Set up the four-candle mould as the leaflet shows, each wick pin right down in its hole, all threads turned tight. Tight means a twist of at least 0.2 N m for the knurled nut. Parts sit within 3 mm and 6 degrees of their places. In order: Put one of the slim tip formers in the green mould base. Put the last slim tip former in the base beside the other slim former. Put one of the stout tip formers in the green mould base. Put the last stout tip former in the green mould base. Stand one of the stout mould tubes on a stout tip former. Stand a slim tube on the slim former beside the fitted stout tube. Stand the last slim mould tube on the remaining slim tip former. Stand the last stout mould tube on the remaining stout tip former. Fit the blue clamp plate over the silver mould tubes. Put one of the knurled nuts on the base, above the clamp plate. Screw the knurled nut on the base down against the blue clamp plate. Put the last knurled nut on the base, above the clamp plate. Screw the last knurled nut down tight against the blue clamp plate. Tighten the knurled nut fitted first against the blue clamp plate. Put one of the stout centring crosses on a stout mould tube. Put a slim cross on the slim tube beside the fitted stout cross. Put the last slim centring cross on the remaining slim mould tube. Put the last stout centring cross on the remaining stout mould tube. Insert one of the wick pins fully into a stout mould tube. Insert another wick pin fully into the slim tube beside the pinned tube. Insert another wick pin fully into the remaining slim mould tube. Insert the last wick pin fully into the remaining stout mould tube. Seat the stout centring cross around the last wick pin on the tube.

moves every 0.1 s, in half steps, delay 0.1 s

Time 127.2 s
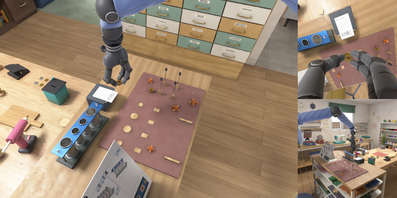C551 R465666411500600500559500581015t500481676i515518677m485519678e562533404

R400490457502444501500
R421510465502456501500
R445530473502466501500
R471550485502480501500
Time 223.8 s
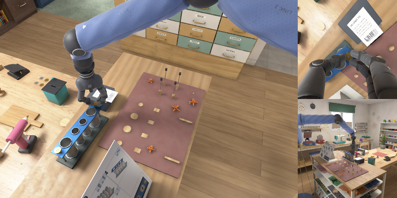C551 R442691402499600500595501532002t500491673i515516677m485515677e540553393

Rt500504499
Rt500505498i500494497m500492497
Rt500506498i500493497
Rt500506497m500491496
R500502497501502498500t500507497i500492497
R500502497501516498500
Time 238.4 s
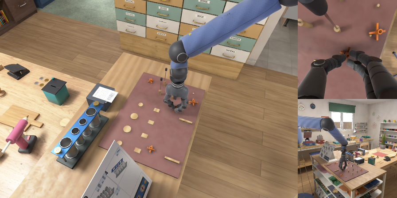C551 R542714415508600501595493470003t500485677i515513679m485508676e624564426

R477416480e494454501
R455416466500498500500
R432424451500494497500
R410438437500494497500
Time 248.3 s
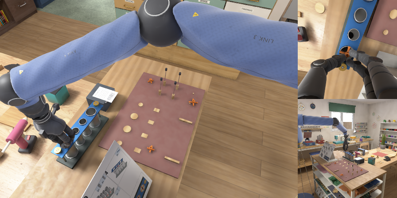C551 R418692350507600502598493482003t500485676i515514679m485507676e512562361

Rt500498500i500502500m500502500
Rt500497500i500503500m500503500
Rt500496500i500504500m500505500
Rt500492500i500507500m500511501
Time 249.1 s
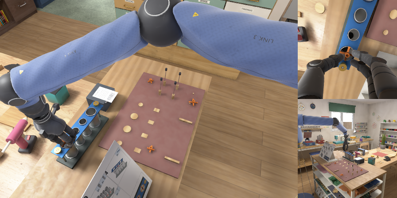C551 R418692350507600502598493483022t500477677i515522678m485521678e512562361

hold
hold
R501478496t500498500i500501500m500502500
R504458495
R514440498500498500500
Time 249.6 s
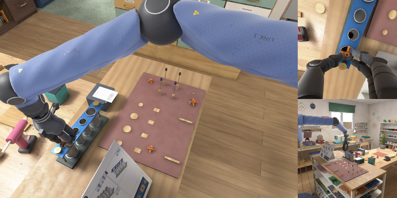C551 R418688350507600502598493483025t500475677i515523678m485523678e513559362

R530436500
R558444503501496498500
R586460502500494497500
R612478504498492499500
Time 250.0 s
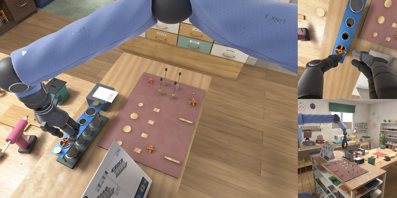C551 R429677350507600503599493486026t500475677i515523678m485523678e521550374

R626494505498490499500e580478586
R635504504498490499500e583484580
R633508503500490497500
R632508504498488496500
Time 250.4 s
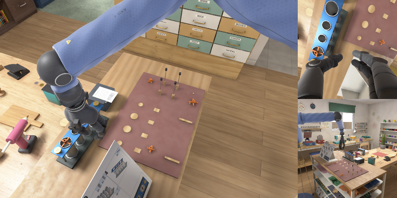C551 R456677352506600504600494493026t500475677i515523678m485523678e540545392

R633508503498488496500
R633512503498490499500
R632518504500490497500
R629530505498490496500e578512546
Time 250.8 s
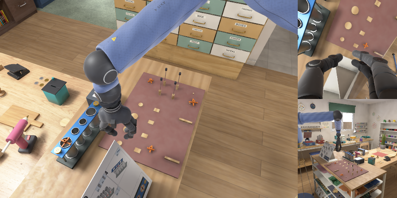C551 R485679354506600504600494501026t500475677i515523678m485524678e558545405

R620544503498490496500e571520541
R597560501500492497500
R570570500501494498500
R541580499498496499500
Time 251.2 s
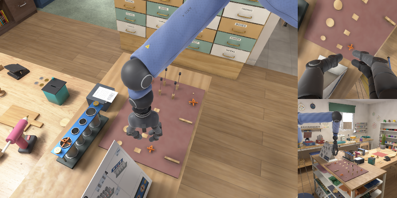C551 R506692355506600504599493508026t500475677i515523678m485524678e570551412

R521576498
R508558499
R502534497502500501500
R501514496
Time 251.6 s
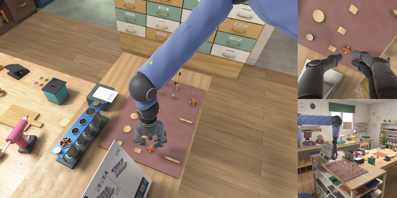C551 R508705355507600503599493509026t500475677i515523678m485524678e570561412

R501502496
Re498498499
hold
hold
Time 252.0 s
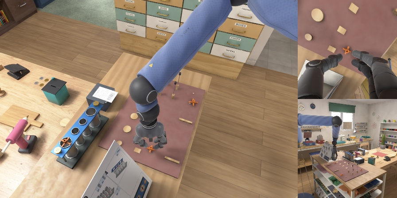C551 R508705355507600504599493508026t500475677i515523678m485524678e570560412

hold
R501514498
R504530498
R505540496
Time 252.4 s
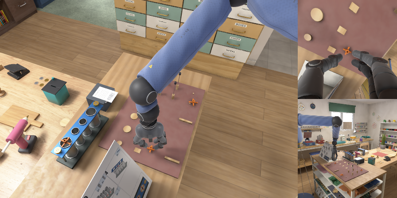C551 R509709355507600504599493508026t500475677i515523678m485524678e570563412

R502542497
R500532497
R500522497
R500508497
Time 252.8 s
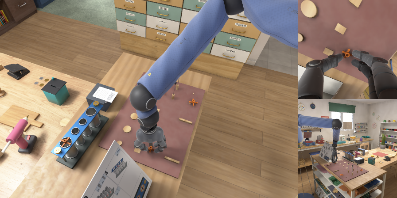C551 R509716355507600504599493508026t500475677i515523678m485524678e569568411

hold
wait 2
R500498497
R498498496
hold
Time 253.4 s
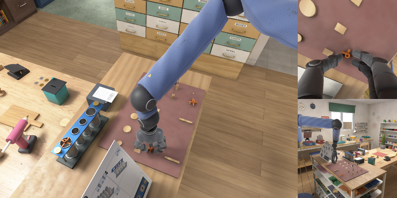C551 R509717355507600504599493508026t500475677i515523678m485524678e569569411

hold
hold
Rt500505500i500495500m500495500
hold
Rt500505500m500495500
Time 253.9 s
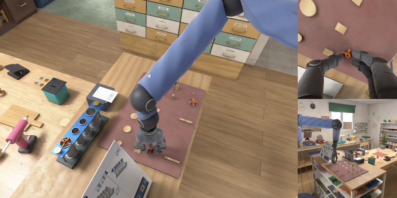C551 R509717355506600504599493508019t500478677i515520678m485520678e569569411

Rt500505500i500495500m500495500
Rt500505500m500495500
Rt500505500i500495500m500495500
Rt500505500i500495500m500495500
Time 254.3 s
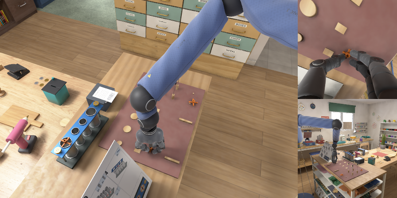C551 R509717355506600504599493508008t500484677i515516678m485515678e569569411

Rt500501500i500499500m500495500
Rm500495500
Rm500495500
Rt500505498i500496499m500499499
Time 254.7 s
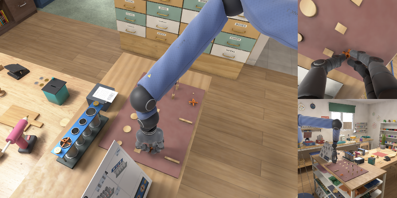C551 R509717355506600504599493508005t500485677i515515678m485509678e569569411

Rt500507497i500494498m500499498
hold
Rt500505498
hold
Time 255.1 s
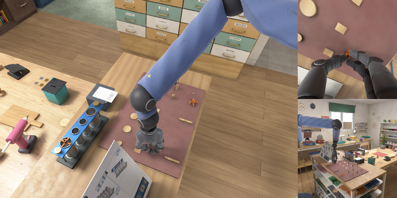C551 R509717355506600504599493508002t500487676i515515678m485508676e569569411

Rt500504499i500494498
hold
R500486497
R500468497
R494444498
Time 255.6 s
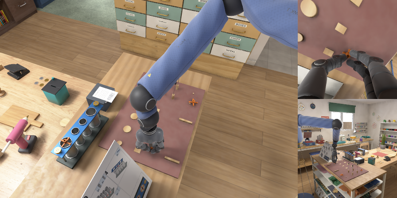C551 R509714355506600504599493508002t500487677i515515678m485508676e569567411

R484424498500502500500e499448502
R464414498500504500500e484442495
R434412498501506498500
R408420498501506498500
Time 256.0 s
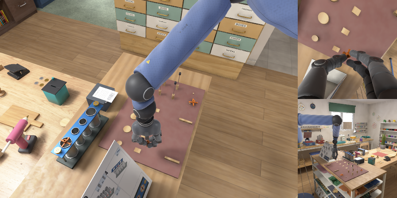C551 R501697355506600504600494506002t500487677i515515678m485508676e566555410

R388436498498508499500
R380452500498510499500
R374462500500510500500e420486450
R373468499502508501500
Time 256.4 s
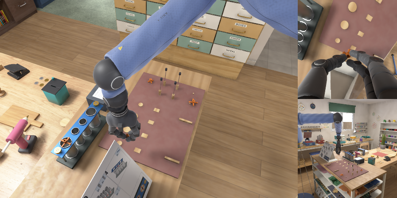C551 R476687356507600502600493499002t500487677i515515678m485508676e552550402

R372470501502508501500
R372478504502510501500
R370482510502510501500
R378494516502508501500
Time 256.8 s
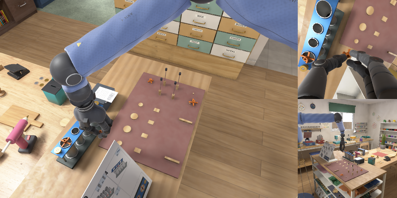C551 R445682357508600502599492492002t500487677i515515678m485508676e535550388

R386504522503506502500
R410514522
R438514523
R458512519
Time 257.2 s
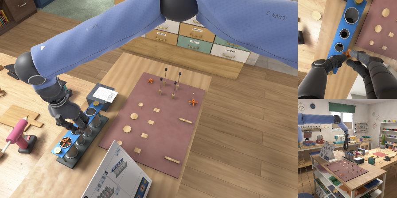C551 R428684362508600502599492489002t500487677i515515678m485508676e521555374

R475510514
R485508506
R492502501
hold
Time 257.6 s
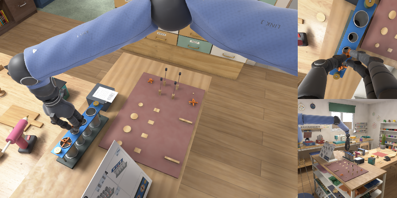C551 R424686364508600502599493490002t500487677i515515678m485508676e518558370

hold
R501498498
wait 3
R501492496
hold
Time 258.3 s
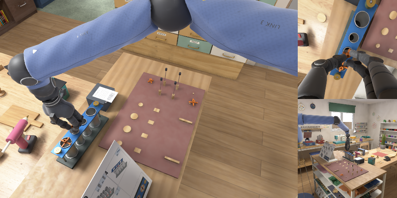C551 R424686364507600503599493490002t500487677i515515678m485508676e518557370

hold
hold
hold
R501508498498500496500
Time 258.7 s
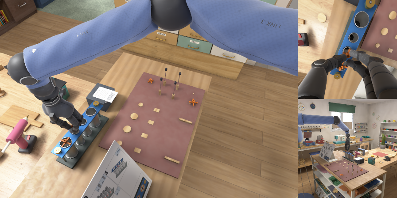C551 R424686364507600503599493490002t500487676i515515678m485508676e518557370

R503518500498500493500
R501520498
R501518496
R502514497
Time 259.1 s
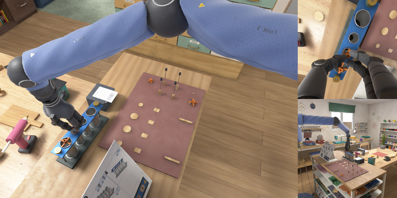C551 R424690364510599501599490490002t500487676i515515678m485508676e516561367

R504512498
hold
hold
hold
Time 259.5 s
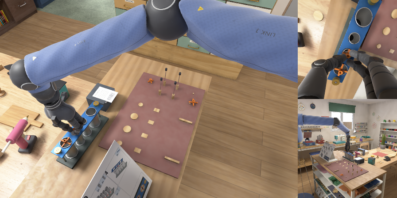C551 R424692364510599502599490490002t500487677i515515678m485508676e516562367

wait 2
Ri500493498
R502502497
R502504497
hold
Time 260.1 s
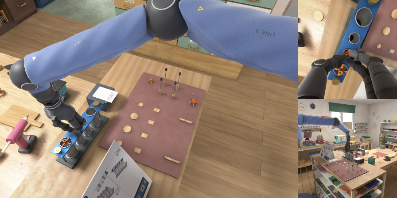C551 R424692364510599502599490490002t500487676i515515678m485508676e516562367

hold
Rt500502499i500496498
Rt500501500i500499500
Rt500499500i500501500m500501500
Rt500497500i500502500m500503500
Rt500496500i500503500m500504500
Rt500494501i500504500m500506501
Rt500489501i500507500m500510501
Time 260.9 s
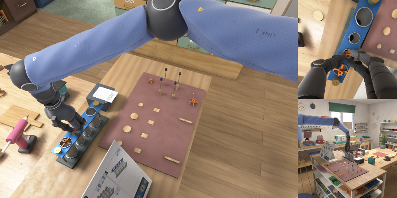C551 R424692364510599502599490490006t500486675i515518679m485511676e516562367

Rt500487501i500504499m500509501
Rt500492501m500507501
Rt500499500
Rt500502500
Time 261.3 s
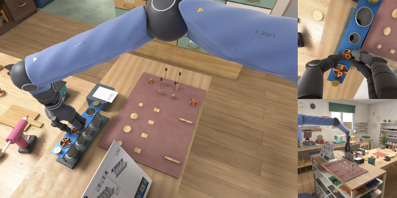C551 R424693364510599502599490490025t500474677i515522678m485521678e516562367

hold
hold
R501478496t500499500i500501500m500502500
R504458498
R510440507500502500500m500502500
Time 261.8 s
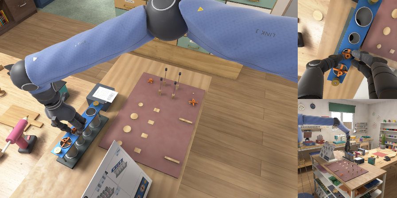C551 R424690364510599502599490490024t500475677i515523678m485522678e517559368

R521436518500504500500
R537440543500508500500
R556456565498512499500
R570478583498516499500
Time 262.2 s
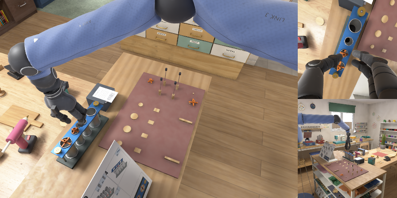C551 R430678371510600502599491485026t500475677i515523678m485524678e526551379

R580494593500520500500
R584502598500520500500
R584502598500520500500e571502561
R585504597500522500500e571502556
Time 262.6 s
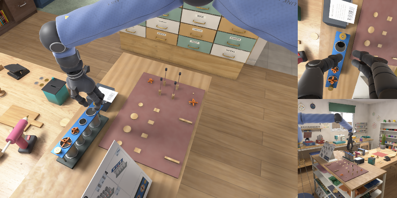C551 R447677392509600500596491472026t500475677i515523678m485524678e543550395

R585504597500524500500
R585504600500524500500
R581502599500524500500
R584504601502524501500
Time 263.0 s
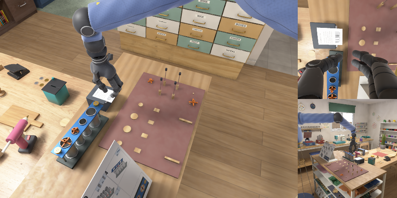C551 R464678414509600498589491456026t500475677i515523678m485524678e560551407

R585504600502524501500
R585504597501522498500
R584504598501522498500e555508524
R582506597502522501500e552508521
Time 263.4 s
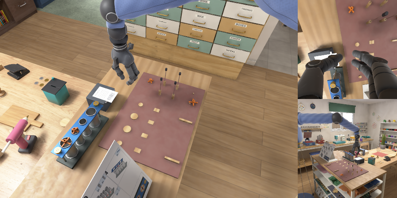C551 R482680436508600497580492441026t500475677i515523678m485524678e575552415

R582510597502520501500
R580518596502520501500
R579544587501518498500
R561556571503516500500
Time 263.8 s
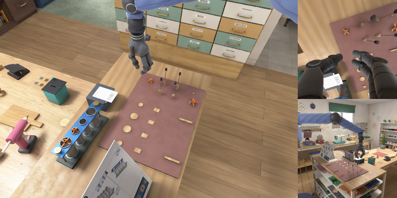C551 R500684457507600496570492429026t500475677i515523678m485524678e586556419

R544568551503512500500
R525574526503506500500
R512574511
R503556500
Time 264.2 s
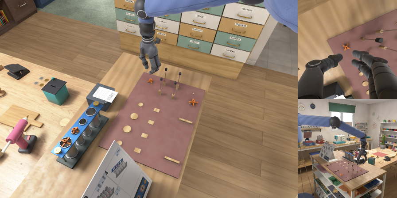C551 R508700468507600496565492424026t500475677i515523678m485524678e585567418

R502532497
R502514497
R501504496
hold
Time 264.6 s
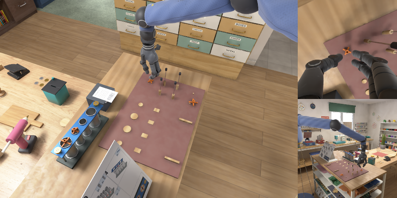C551 R508707468507600497565493424026t500475677i515523678m485524678e585570418

hold
hold
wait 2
R499494494
hold
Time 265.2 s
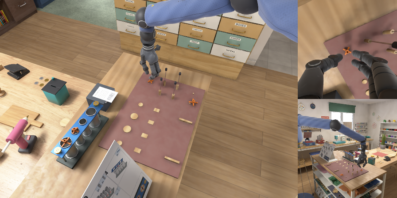C551 R508707468507600497565493425026t500475677i515523678m485524678e585570418

hold
R501496498500502500500
hold
R501500496
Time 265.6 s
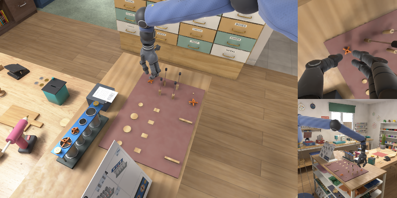C551 R508707468507600497565493424026t500475677i515523678m485524678e585570418

R502512494
R502524494
R502536494502500501500
R501538496
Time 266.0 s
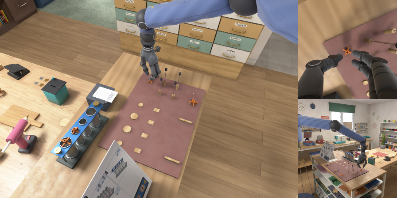C551 R508712467507600497565493424026t500475677i515523678m485524678e584574417

R501530496
R501518496
hold
R502498497
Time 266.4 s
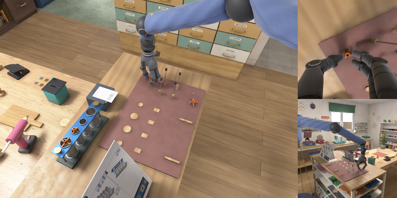C551 R508717467507600497565493424026t500475677i515523678m485524678e583577416

hold
hold
Rt500504500i500497500m500496500
Rt500505500i500496500m500495500
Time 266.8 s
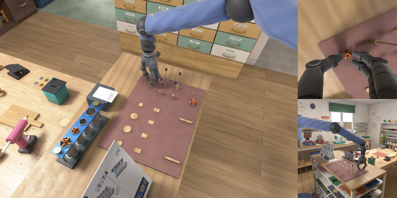C551 R508717467507600497565494424025t500476677i515523678m485523678e583577416

Rt500505500i500496500m500495500
Rt500505500i500496500m500495500
Rt500505500i500496500m500495500
Rt500505500i500496500m500495500
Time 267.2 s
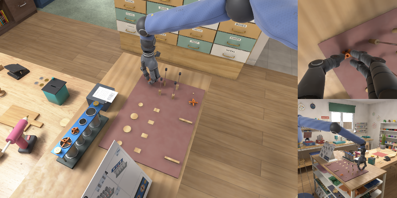C551 R508717467507600497565494424012t500482677i515518678m485517678e583577416

Rt500505500i500496500m500495500
Rt500505500i500496500m500495500
Rt500499500i500501500m500495500
Rt500499500m500495500
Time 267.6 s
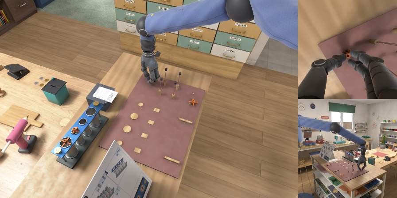C551 R508717467507600497565494424005t500486677i515516678m485511678e583577416

Rt500503499i500497499m500499499
Rt500507498i500494499m500498499
Rm500499499
hold
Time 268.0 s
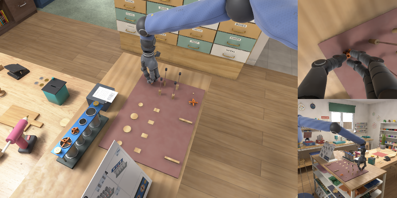C551 R508717467507600497565494424002t500488676i515516679m485508677e583577416

hold
R501478496i500494498
R499454494e496476502
R494428485500498500500
